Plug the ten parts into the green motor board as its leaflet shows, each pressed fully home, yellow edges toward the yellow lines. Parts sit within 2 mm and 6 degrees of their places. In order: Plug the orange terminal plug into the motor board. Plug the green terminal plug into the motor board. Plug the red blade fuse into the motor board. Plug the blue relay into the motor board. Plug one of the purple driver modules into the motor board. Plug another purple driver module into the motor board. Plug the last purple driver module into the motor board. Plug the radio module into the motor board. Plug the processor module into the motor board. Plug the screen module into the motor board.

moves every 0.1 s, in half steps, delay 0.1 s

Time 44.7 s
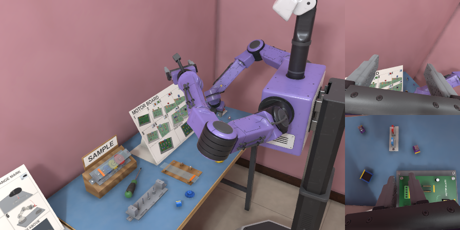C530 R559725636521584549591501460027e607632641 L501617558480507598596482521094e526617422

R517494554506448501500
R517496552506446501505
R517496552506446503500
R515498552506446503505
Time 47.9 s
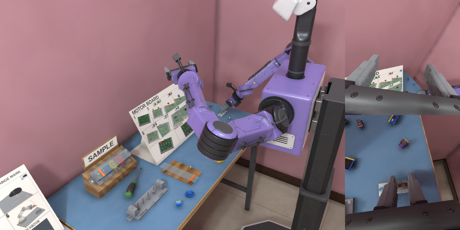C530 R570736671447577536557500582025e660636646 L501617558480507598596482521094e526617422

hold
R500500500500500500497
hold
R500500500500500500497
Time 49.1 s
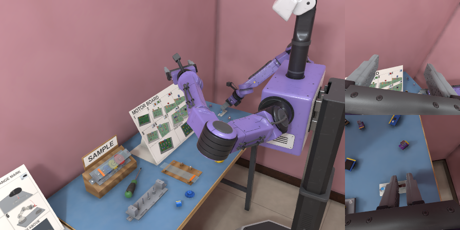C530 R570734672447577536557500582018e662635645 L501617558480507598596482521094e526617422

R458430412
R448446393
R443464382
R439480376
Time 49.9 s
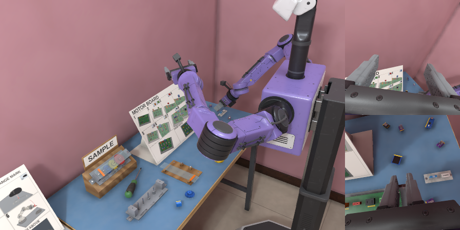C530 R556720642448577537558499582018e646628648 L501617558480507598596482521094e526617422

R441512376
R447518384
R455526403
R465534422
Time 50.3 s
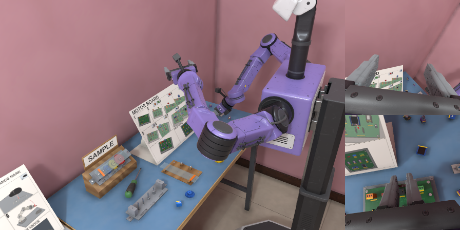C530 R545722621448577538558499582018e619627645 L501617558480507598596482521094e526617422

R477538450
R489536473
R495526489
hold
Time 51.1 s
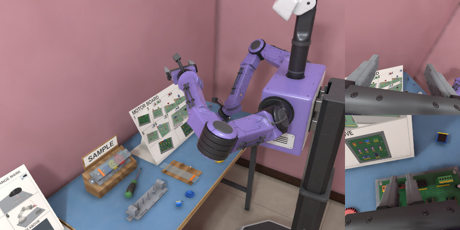C530 R542729613448577537558500582018e610632642 L501617558480507598596482521094e526617422

hold
R498502500
R498506500
R498508500
R500512500
R500516500
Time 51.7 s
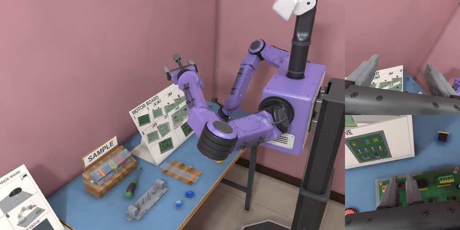C530 R541729612448577537558500582018e610632642 L501617558480507598596482521094e526617422

hold
hold
hold
hold
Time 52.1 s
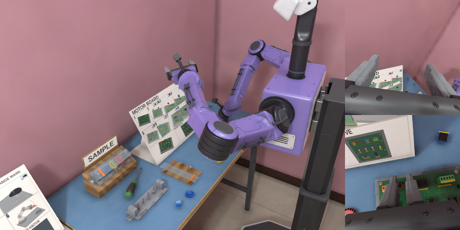C530 R541730612447576537558500582018e609633642 L501617558480507598596483521094e526617422

R500504502
R502496500
R502494500
hold
R502498500
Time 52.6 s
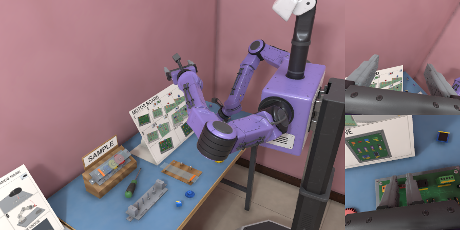C530 R541729612448577537558500582018e610632642 L501617558480507598596482521094e526617422

R502504500
R502512500
R502516498
hold
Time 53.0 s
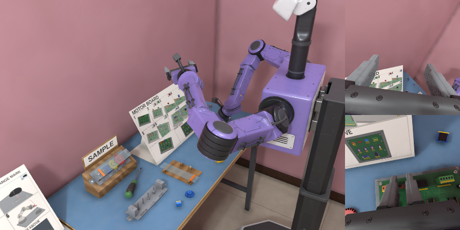C530 R541730612447577537558500582018e610633642 L501617558480507598596482521094e526617422

R502514500
hold
R502512500
hold
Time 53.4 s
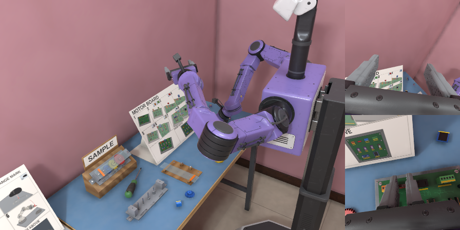C530 R541730612447576537558500582018e609633642 L501617558480507598596482521094e526617422

hold
R502518500
R502524500
hold
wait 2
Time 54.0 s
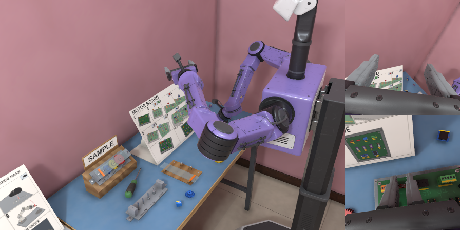C530 R541731612447576537558500582018e609634642 L502617558480507598596483521094e526617422

hold
R502510500
R502504500498500498511
R502502500
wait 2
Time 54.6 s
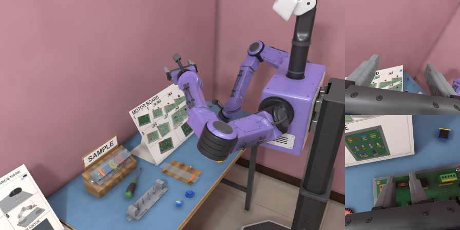C530 R542732613447577537558500582029e609634642 L501617558480507598596482521094e526617422

R502494498
R500484500
R500472500 L498504500
R500456502 L492524495496494498500
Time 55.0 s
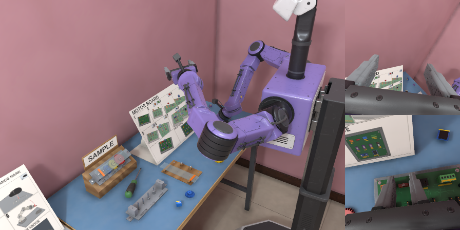C530 R542730612447577537558500582029e610633642 L501617558480507598596482521094e526617422

R504444504500500500504 L485548489495488493500
R512426517 L474582481491478489500
R521414534500500500506 L464608475487470487490
R537416560 L459626470486466483500
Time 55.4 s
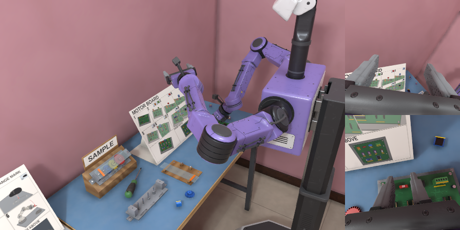C530 R542723613447577537558500582033e613628643 L499623557475510596594481526094e525621421

R549430581500502500506 L457634468484464482492
R559452596 L457638468484462482500
R564470605 L459640468482462482492
R568486607 L457640466482462482500
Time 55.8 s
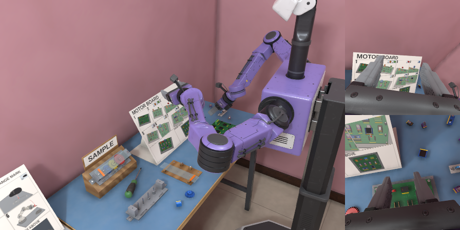C530 R550710626448577537558500581045e639623647 L492645552457522588584475548067e524628420

R568496609 L457640466482462482491
R566504607 L457640464482462482500
R563510600 L459640464484462480491
R551516579 L459640464484462480500
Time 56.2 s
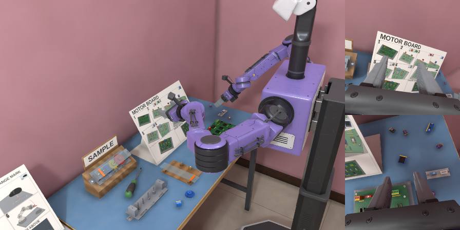C530 R559709641448577537558500581045e659629646 L486664547445533577572473564059e522629423

R539520558 L459642462484462482492
R523516534 L460642460482462482500
L462642456482462482492
L467638449482462482500
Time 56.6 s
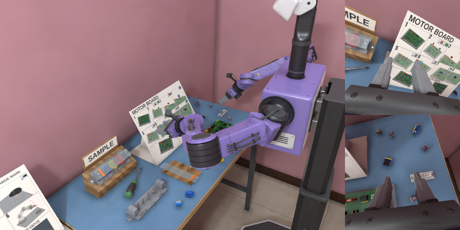C530 R566712652448577537558501581045e674642640 L478689541434547559553473581033e515632432

L476634437482462482500
L485624420482462482500
L497614405484462480500
L512596389484462480500
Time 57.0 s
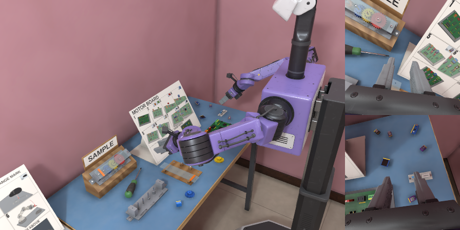C530 R567712652448577537558500581045e674642640 L475707533429557542535476591034e513635436

L526578376482462480500
L541554367482464482500
L551534364482464482500
L559520361482462482500
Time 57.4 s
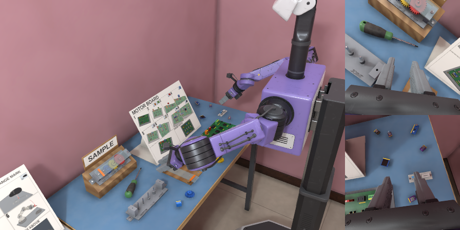C530 R567712652448577537558500581045e674642640 L477721515429567523514482597034e515637432

L561514361482462480500
L561514367484464482500
L558516377484466482500
L550522396485470485500
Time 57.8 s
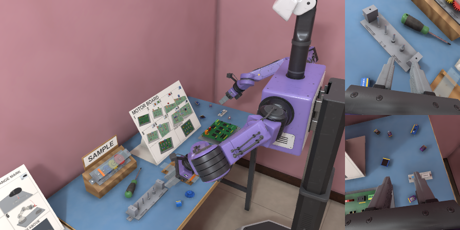C530 R567712652448577537558500581045e674642640 L486724493434575502494491599034e523638421

L542530416487474487500
L527534444491482491500
L515534467
L505524486498494498500
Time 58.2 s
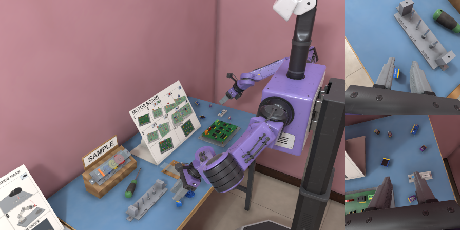C530 R567712652448577537558500581045e674642640 L493728479440579488479499598034e530640414

hold
hold
L502502500
hold
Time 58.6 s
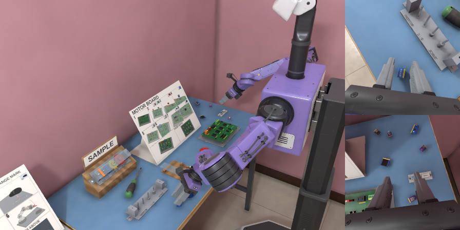C530 R567712652448577537558500581045e674642640 L494731477441580486477500597034e529640415

hold
L504518504500504500497
L507532507500508500500
L507536507500510500497
L504530504
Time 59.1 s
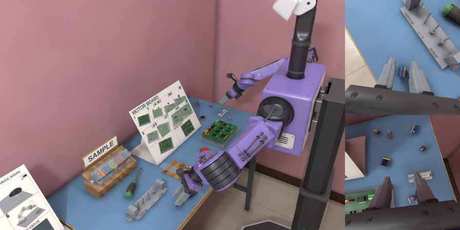C530 R567712652448577537558500581045e674642640 L494733477441580487478500598031e527640417

L502518502500504498497
hold
L500504500500500500497
hold
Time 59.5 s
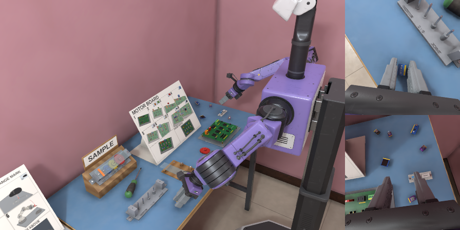C530 R567712652448577537558500581045e674642640 L495737478441580489481500598024e525640419

L500500500500500500497
hold
L500500500500500500497
hold
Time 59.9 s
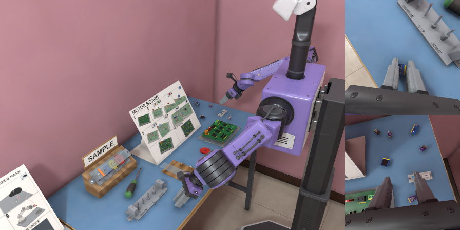C530 R567712652448577537558500581045e674642640 L495737478441580488481500598018e525640419

L500500500500500500497
hold
hold
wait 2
L502476502500504500492
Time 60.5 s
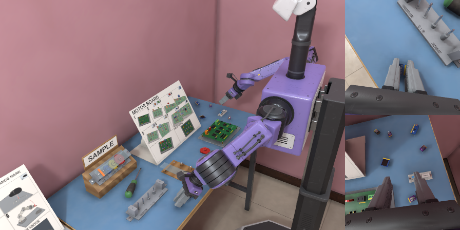C530 R567712652448577537558500581045e674642640 L495737478441580489481500598016e525640419

L501454508500512500492
L505432531500524500492
L509426555500536500500
L514434582500546500500
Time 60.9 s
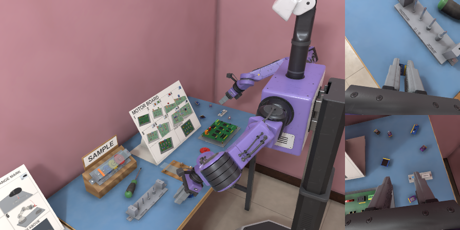C530 R567712652448577537558500581045e674642640 L495730480440580493488500599015e531640414

L517448602500550500500
L519464614500552500500
L523476621500552500500e440486559
L525484623500552500500e435488568
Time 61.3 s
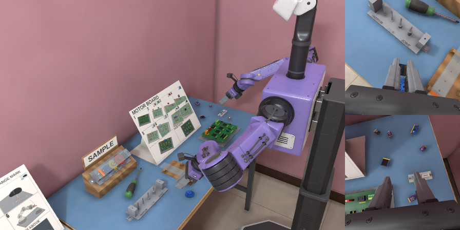C530 R567712652448577537558500581045e674642640 L497723493440580506511500599015e528639416

L527492623502552500500e437490576
L527496623502552500500
L527498623502552498500
L527500623500552498500
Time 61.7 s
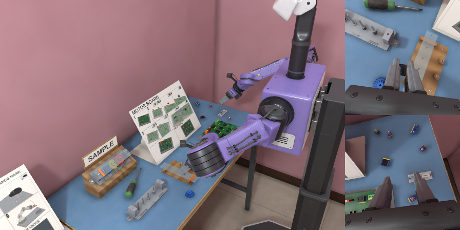C530 R567712652448577537558500581045e674642640 L501721512444580522538501593015e518637428

L529500623500552498500
L529500623502552500500
L531500621502552500500
L533500620502552500500
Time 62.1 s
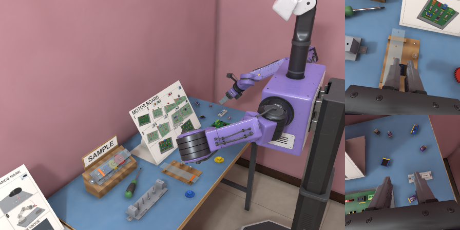C530 R567712652448577537558500581045e674642640 L505721531452580537562501579015e510635442

L535500620500552498500
L537500618500552498500
L541498618500552498500
L543498615502552500500
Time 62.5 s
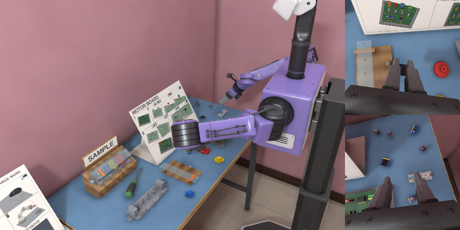C530 R567712652448577537558500581045e674642640 L510721550464580548581500559015e506633456

L547498615502552500500
L550500611502552500500
R500500500 L552500611502552498500
L554498610500552498500
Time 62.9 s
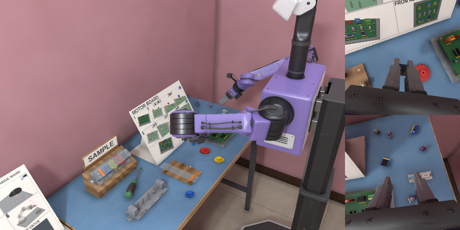C530 R567712652448577537558500581045e674642640 L518721567479580556594500534015e504632470

L556498610500552498500
L558498606500552500500
L561500604502552500500
L561498600502552500500
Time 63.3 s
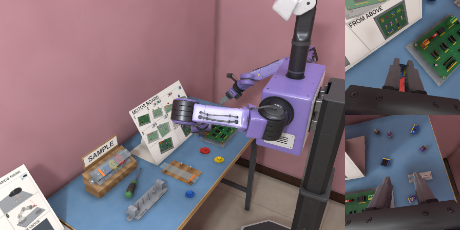C530 R567712652448577537558500581045e674642640 L528721586498580559600500504015e508628490

L559500596502550500500e552468613
L557498596502548500500e542506590
L557500598502548500500
L561504596502548500500
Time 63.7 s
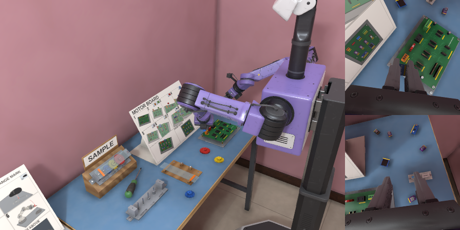C530 R567712653448577537558500581045e674642640 L536722599512580558598500480015e513625503

L563508594502550498500
L558516586502548498500
L551524573502542498500
L537530552500532498500
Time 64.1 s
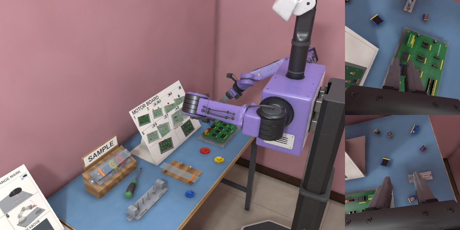C530 R567712652448577537558500581045e674643640 L545723614527580553589500455015e518640512

L523534528500520498500
L511528511500512500500
L504518502
hold
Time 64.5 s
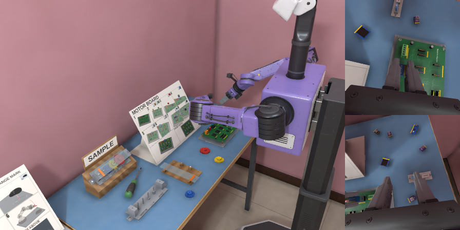C530 R567712653448577537558500581045e674642640 L550727621535580549582499443015e524650517

hold
hold
L498502498
L498504498
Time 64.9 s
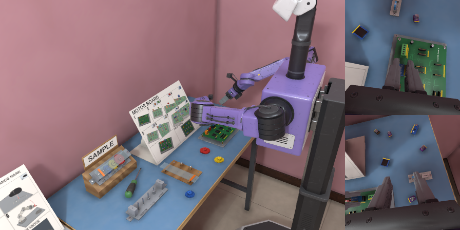C530 R567712653448577537558500581045e674642640 L550728621535580549581500442015e524651518

L498506498
L500508498
L500512500
L500516498
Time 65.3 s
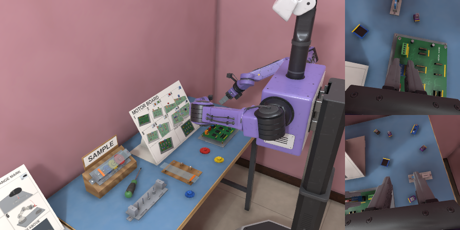C530 R567712652448577537558500581045e674642640 L550729621535580549581500442015e524651517

L500516498500500500500
hold
hold
hold
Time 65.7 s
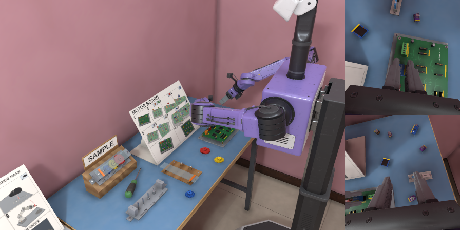C530 R567712652448577537558500581045e674642640 L550730621535579550582500442015e524652517

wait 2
L498516500
L500522500
L500524500
hold
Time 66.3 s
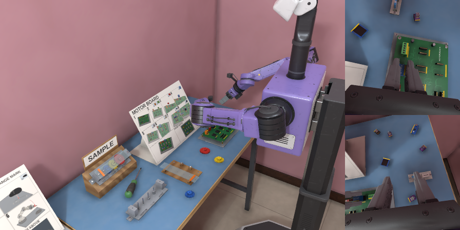C530 R567712652448577537558500581045e674642640 L550730621535579550582500442015e525653517

hold
hold
L498510500
L498504500498500500511
L498502500
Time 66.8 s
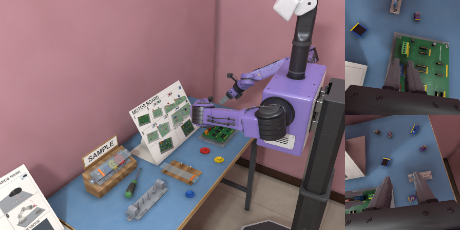C530 R567712652448577537558500581045e674642640 L550731621535579550582500442015e525653517

hold
hold
L502494498
L500482498
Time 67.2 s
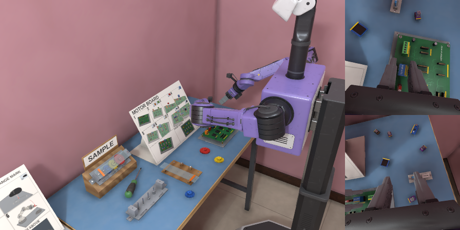C530 R567712653448577537558500581045e674643640 L550731621535580549582500442026e525653517

R496502502 L498466500500498500500
R481506510502498500500 L496446498500492500500
R462510519502496500495 L491432491502482500500
R435516534502492500500 L477420468502470500500e459402466
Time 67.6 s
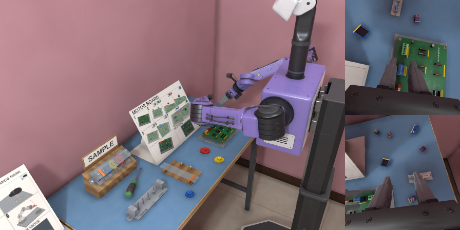C530 R566713653448577537558500581045e673641640 L550727621535580549582500443026e523650517

R411522544500490500494 L459416444502460500505e455370450
R393526550500486500500 L444426416502452500500e458356436
R383528551500486500494 L433442399502448500500e476346435
R381528551500484502500 L426462387500448498500e490360437
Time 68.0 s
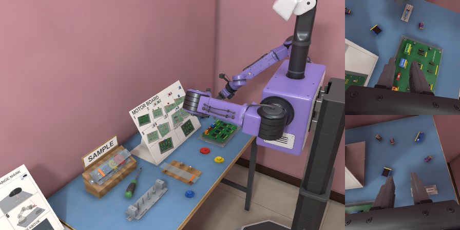C530 R555716660446576536555499584034e654627647 L545715614524579556591501459031e517633510

R383528551500484502500 L427478381500448498507e487396426
R385530551498484502500 L425490376500448498500
R384532553500486502500 L425496376500448498507
R387532550500486502500 L421498376502446498500
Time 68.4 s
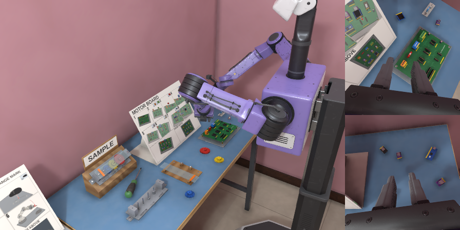C530 R535721669443577530547500588028e627625647 L532710594506579561599501490045e511615494

R395532546500488502500 L419498376502446500500
R412532540500488502500 L419500376502446500500
R426528535502490502500 L419500376502446502500
R447522527 L419500374502446502500
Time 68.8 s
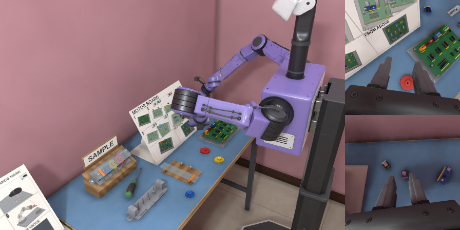C530 R521727675442577526542501591028e611626642 L521709578491578561599500514045e507619477

R466518519504496502500 L418502372502446502500
R483514510 L418502370502446502500
L420502370500444500500
L420502370500444500500
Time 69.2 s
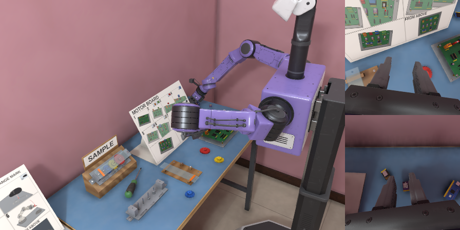C530 R514730678440576525539500592028e596628634 L509709558474577558591500542045e507622458

L420504370500444500500
R500500502 L420508370500446502500
L422512372500448502500
L434516389500454502500
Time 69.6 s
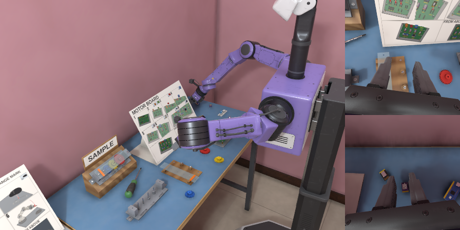C530 R514731679440576525539500592028e596629634 L497709539458577548575499566045e512625440

L448520413500462500500
L467518443498474500500
hold
hold
